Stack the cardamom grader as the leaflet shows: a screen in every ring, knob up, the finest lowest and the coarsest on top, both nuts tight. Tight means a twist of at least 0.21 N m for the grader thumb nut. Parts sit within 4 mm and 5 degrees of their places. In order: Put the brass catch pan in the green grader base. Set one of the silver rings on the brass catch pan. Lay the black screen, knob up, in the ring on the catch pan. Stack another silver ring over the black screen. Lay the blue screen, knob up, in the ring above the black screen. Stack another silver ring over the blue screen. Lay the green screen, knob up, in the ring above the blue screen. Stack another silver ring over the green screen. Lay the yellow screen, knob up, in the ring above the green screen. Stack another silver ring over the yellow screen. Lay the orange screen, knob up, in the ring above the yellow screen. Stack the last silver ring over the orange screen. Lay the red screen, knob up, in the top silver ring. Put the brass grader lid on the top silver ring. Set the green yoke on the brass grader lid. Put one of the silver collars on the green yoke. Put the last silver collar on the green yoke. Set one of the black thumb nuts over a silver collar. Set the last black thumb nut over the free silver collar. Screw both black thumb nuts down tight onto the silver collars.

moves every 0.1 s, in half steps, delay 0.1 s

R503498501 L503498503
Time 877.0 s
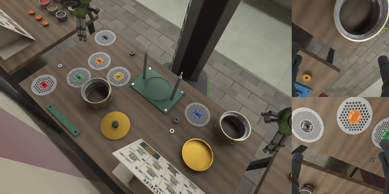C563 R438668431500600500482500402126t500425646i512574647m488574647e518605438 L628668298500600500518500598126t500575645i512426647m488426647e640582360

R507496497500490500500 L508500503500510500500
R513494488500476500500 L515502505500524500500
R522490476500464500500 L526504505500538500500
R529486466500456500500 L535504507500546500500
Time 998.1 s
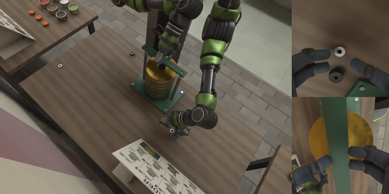C563 R529653369498600501566501575023t500479629i512520631m488519630e485625440 L544706312500600501407499537030t500524629i512477631m488477631e578623385

R499524503
R499524503
R499522503
R499518503
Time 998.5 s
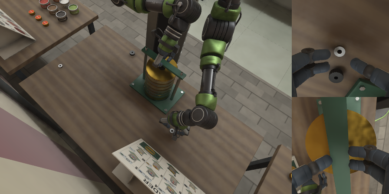C563 R529657369498600501566501575023t500479629i512520631m488519630e484625441 L544706312500600501407499537030t500524629i512477631m488477631e578623385

R499510503
hold
hold
R499502503i500494497
R499500503
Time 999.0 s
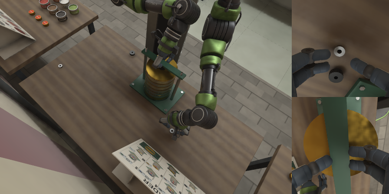C563 R529659369498600500566501575023t500479628i512520631m488519629e483625442 L544706312500600501407499537030t500524629i512477631m488477631e578623385

hold
R500500500
hold
R503502501
hold
R502502504
hold
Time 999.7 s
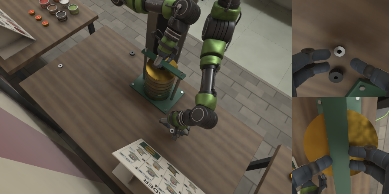C563 R529659369498600500567501575023t500479628i512520631m488519629e484625441 L544706312500600501407499537030t500524629i512477631m488477631e578623385

R500502506
R498500505
R495498504
R496496502
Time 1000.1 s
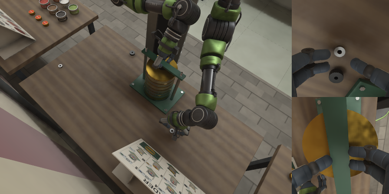C563 R529659369498600501566501575023t500479629i512520631m488520630e483625442 L544706312500600501407499537030t500524629i512477631m488477631e578623385

R497498499
R499498498
hold
R500500500
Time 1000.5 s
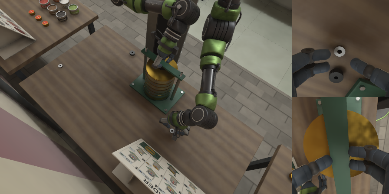C563 R529659369498600501566501575023t500479629i512520631m488520630e483625442 L544706312500600501407499537030t500524629i512477631m488477631e578623385

R501500502
hold
hold
R500500504
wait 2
R499502503 L499516503
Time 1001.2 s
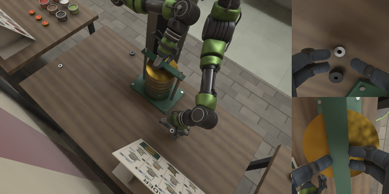C563 R529659369498600501566501575023t500479629i512520631m488520630e483625442 L544706312500600501407499537030t500524629i512477631m488477631e578623385

R501504502 L499530503
R499506503 L499540503
R499508503t500505498i500495498m500496499 L499538503
R499508503t500502500i500498500m500499500 L500530500
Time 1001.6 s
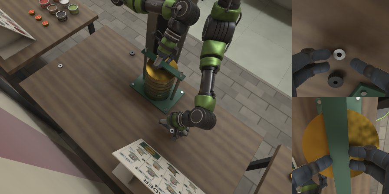C563 R529660369498600500566501575023t500479629i512519630m488519630e483625442 L544710312500600501407499537030t500524629i512477631m488477631e577622383

R499510503t500499500i500501500m500501500 L500522500t500496500i500504500m500505500
Rt500498500i500502500m500502500 L501514502t500495500i500505500
Rt500497500i500504500m500503500 L499508503t500495500i500505500m500505500
R499500503t500496500i500505500m500504500 Lt500496501i500505500m500505500
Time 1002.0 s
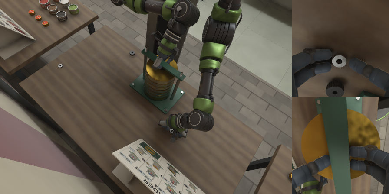C563 R529661369498600501566501575026t500478629i512521630m488521630e483625442 L544714312500600501407499537024t500521629i512480631m488480631e577622381

R501496502t500494500i500506500m500506500 Lt500496501i500505500m500505500
R501492502t500496500 Lt500496501i500505500m500505500
R500488500 Lt500496501i500505500m500506500
R500480500m500501500 L503502503499500498500t500500501i500501499m500501499
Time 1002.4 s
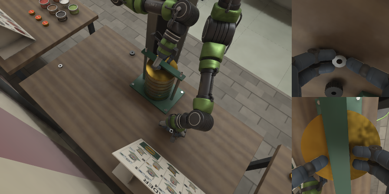C563 R529661369498600501566501575037t500472629i512527630m488526630e483625442 L543714312499600501407499537015t500517629i512485631m488485631e577622381

R498472501t500504500i500496500m500496500 L503502503t500499499i500501499m500501499
R490462502i500495500 L503500503
R477454501501502497500t500502500i500499500m500499500 L503494503
R456458499503506497500t500502499i500498499m500499500 L501486502
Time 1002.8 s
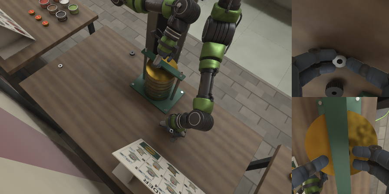C563 R528657369498600500566501575033t500474629i512525630m488525630e484625441 L544714312500600500407500537014t500517629i512486631m488486631e577622381

R436470496504508494500t500501501i500499500m500498501 L501478502
R415486494502512495500t500503499i500497499m500498500 L499482503
R402502493502516495500t500506498i500495499m500496499 L499488503
R390520495503520497500t500500501i500500501m500499500
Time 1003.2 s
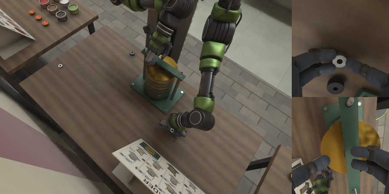C563 R520651368501600502569498572030t500476629i512523630m488523630e481625443 L544712312500600500407500537014t500517629i512486631m488486631e577622383

R387536499501522497500t500498501i500501501m500500501
R389554504500524500500m500501501
R394568511500524500500
R403580521498524501500
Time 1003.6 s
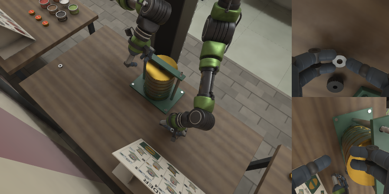C563 R504655367503600503576495565028t500477629i512522630m488522630e477625451 L544712312500600500407500537014t500517629i512486631m488486631e577622383

R411588526497524503500
R425590533495522504500
R437590537496522506500
R452580535496518506500
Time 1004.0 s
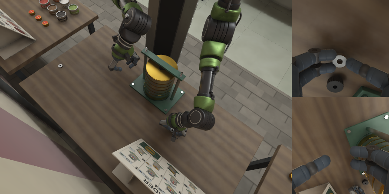C563 R486670370503600502585496552029t500476629i512522630m488522631e475624460 L544712312500600500407500537014t500517629i512486631m488486631e577622383

R463568530496514506500
R478544520
hold
hold
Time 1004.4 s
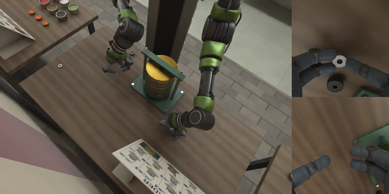C563 R479682375500600500590499544029t500476629i512522630m488522631e474623467 L544712312500600500407500537014t500517629i512486631m488486631e577622383

hold
hold
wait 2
R501494502 L501494502
R501482502e500484500 L501482502e500484500
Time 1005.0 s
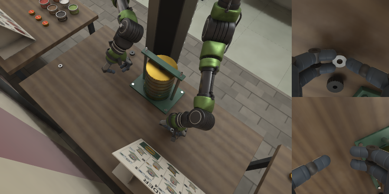C563 R479683375500600500590500544029t500476629i512522630m488522631e474623467 L544712312500600500407500537014t500517629i512486631m488486631e577622383

R501464502e500466500 L501464502e500466500
R501446502e500452500 L501446502e501452502
R501438502e500446500 L501436502e502448504
R501440502e500446500 L501438502e501446502
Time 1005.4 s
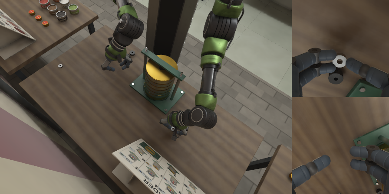C563 R479677375500600500590500544029t500476629i512522630m488522631e474619467 L544705312500600500407500537014t500517629i512486631m488486631e577618383

R501440502e500446500 L501440502e501446502
R499444503e500446500 L501444502e500446500
R501454502e500446500 L501454502e498444496
R501472502e500458500 L499470503e500456494
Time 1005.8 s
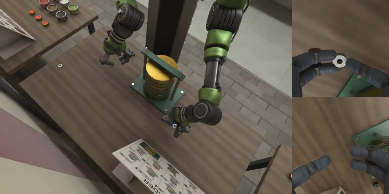C563 R479668375500600500590500544029t500476629i512522630m488522631e474610467 L544697312500600500407500537014t500517629i512486631m488486631e577610384

R501486502
hold
hold
hold
R483508507500504500500 L502482510498496501500
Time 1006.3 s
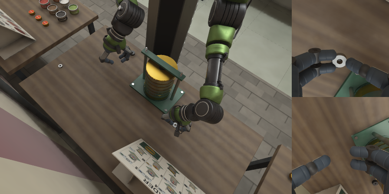C563 R479665375500600500590500544029t500476629i512522630m488522631e474604467 L544693312500600500407500537014t500517629i512486631m488486631e577604383

R465518510498506501500 L503466518498490501500
R444530517498510501500 L504448531500484500500
R427538522498512501500 L504434542500480500500
R411546526500514500500 L504420552500474500500
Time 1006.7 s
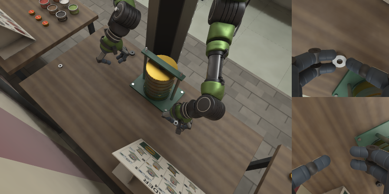C563 R474667376500600499591500542029t500476629i512522630m488522631e475604469 L544689314500600500406500533014t500517629i512486631m488486631e578605388

R398554527501516502500 L505410559500472500500
R388558529499518503500 L506402567500468500500
R382562533499520503500 L507398570500468500500
R376564536499520503500 L506396578500466500500
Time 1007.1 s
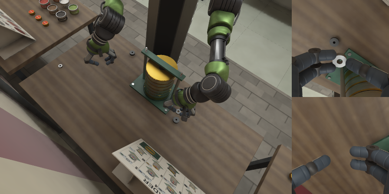C563 R459676380500600500594500534029t500476629i512522630m488522631e481604471 L545675323500600499402500518014t500517629i512486631m488486631e581607403

R373564539499520503500 L505396580500466500500
R372562542499518503500 L505400585500466500500
R372560546501518502500 L505406585502466499500
R373560548501516502500 L502414584502468499500
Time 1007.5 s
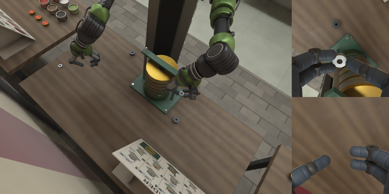C563 R438686386500600499597500523029t500476629i512522630m488522631e488604466 L546659335500600499400500499014t500517629i512486631m488486631e586606419

R372558551501516502500 L503424581500472500500
R374556552501514502500 L502438573500476500500
R379552554501514502500 L503452559500480500500
R388546553501512502500 L501470539
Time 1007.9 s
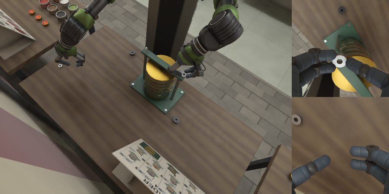C563 R417696393500600500599500514029t500476629i512522630m488522631e488606455 L546646348500600499402500482014t500517629i512486631m488486631e591603432

R399542548501510502500
R415534539501508502500
R431528533501506502500
R457516522 L503500501
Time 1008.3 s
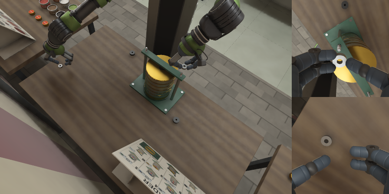C563 R400704401500600500600500508029t500476629i512522630m488522631e480607446 L546642353500600499403500477014t500517629i512486631m488486631e594601436

hold
R493500505
hold
hold
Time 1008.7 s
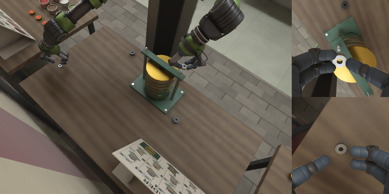C563 R395706404500600500600500506029t500476629i512522630m488522631e476607444 L546642353501600500403500477014t500517629i512486631m488486631e594601436

hold
hold
hold
R502500499
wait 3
R502514499 L502516504
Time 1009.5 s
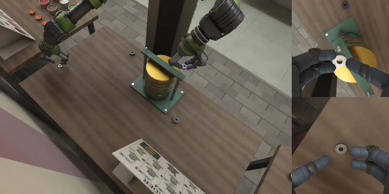C563 R395706404500600500600500506029t500476629i512522630m488522631e476607444 L546642353501600500403500477014t500517629i512486631m488486631e594601436

R502530499499502498500 L502530506501500502500
R500540500 L504540505
R500538500 L503538503
R501530502 L502532504
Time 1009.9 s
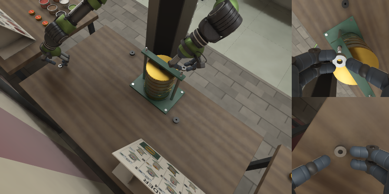C563 R395709404500600500600500506029t500476629i512522630m488522631e474607442 L546645353500600500403500477014t500517629i512486631m488486631e594601437

R501522502t500504500i500496500m500496500 L501524502
R501514502t500505500i500495500m500495500 L501516502
R503508501i500495500m500495500 L503514501
Rt500504501i500495500m500495500 L503516501
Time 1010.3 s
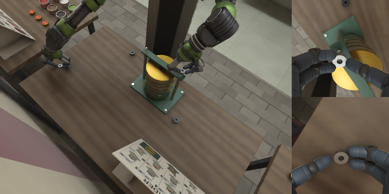C563 R394714403500600500600500505024t500479629i512520631m488520631e471606441 L546651354500600500403500477014t500517629i512486631m488486631e594600438

R505504502500500500500t500504501i500495500m500495500 L503522501
Rt500504501i500495500m500495500 L501524502
Rt500500501i500499500m500495500 L500524500
R505504502m500499500 L500520500
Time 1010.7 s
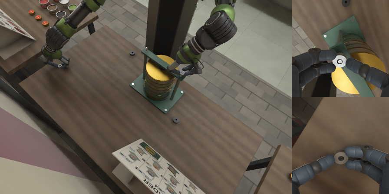C563 R394714403500600499600500506015t500483629i512515631m488514631e471606441 L546654354500600500403500477014t500517629i512486631m488486631e594600438

R505502502t500502499i500498499m500500499 L500514500t500499500
R503498503t500502499i500498499 Lt500499500m500500499
R503494503m500499499 L501506502t500501500i500499500m500499500
R503486501 Lt500502500i500497500m500498500
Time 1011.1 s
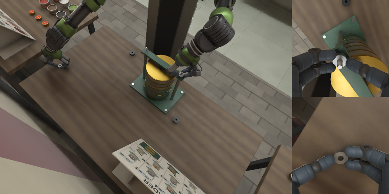C563 R395714403500600500600500506014t500483629i512515631m488514631e471606441 L546657353500600500403500477014t500517629i512486631m488486631e594600438

R503480501 L501500502t500504500i500496500m500496500
R503482501 L503496501t500505500i500495500m500495500
Rt500501500 L503490501t500508501i500494500m500493500
L503480501t500505501
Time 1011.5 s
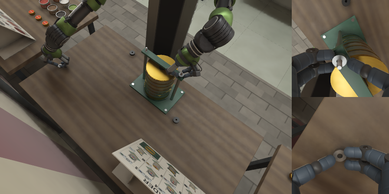C563 R395712404500600500600500505012t500484629i512514630m488513630e473607442 L546657354500600500403500477021t500520629i512482631m488483631e595600438

Rt500504501i500495500m500496500 L501470502t500502501
L501462502
Rt500504501m500496501 L501458502t500499500
Rt500505500i500495500m500496500 L501468502
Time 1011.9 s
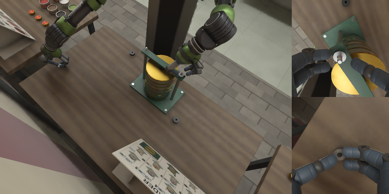C563 R395712404500600500600500505006t500487629i512510630m488510630e473607442 L546653354500600500403500477030t500524630i512478631m488478631e595600438

Rt500505500i500495500m500495500
Rt500505500
Rt500502499i500499499m500499499
Rt500502499i500499500m500499500
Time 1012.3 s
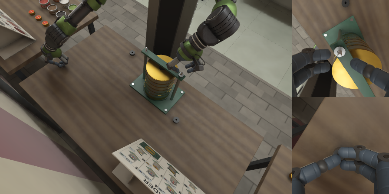C563 R395712404500600500600500505000t500493630i512505630m488505630e473607442 L546649354500600500403500477029t500524630i512477631m488477631e595600438

Rt500500499i500500499
R501496502t500494501i500506501m500506501
Rt500487501i500514501m500514501
R501494502t500484501i500516501m500517500
Rt500488500i500512500
hold
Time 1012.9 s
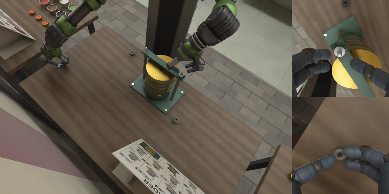C563 R395711404500600500600500505016t500483630i512516631m488516631e473607442 L546649354500600500403500477029t500524630i512477631m488477631e594600438

hold
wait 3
Lt500504504i500496504m500496504
Lt500519514i500482513m500482513
Lt500537517i500463517m500464517
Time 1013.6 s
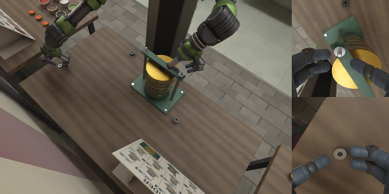C563 R395711404500600500600500505029t500476630i512522631m488523631e473607442 L546649354500600500403500477031t500525631i512477632m488477632e594600438

Lt500542511i500460511m500460511
Li500468502m500467502
Lt500515499i500482499
Lt500507499i500491499
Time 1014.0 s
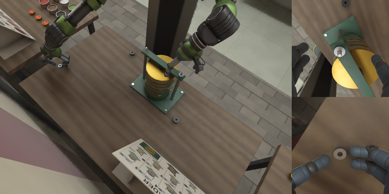C563 R395711404500600500600500505029t500476630i512522631m488523631e473607442 L546649354500600500403500477116t500568647i512435648m488434648e594600438

Lt500504499
Lt500499499i500502500m500503500
R500490500 L501510493500498500500t500496499i500505500m500506500
R500482500 L501522482499494498500t500494500i500507500m500507500
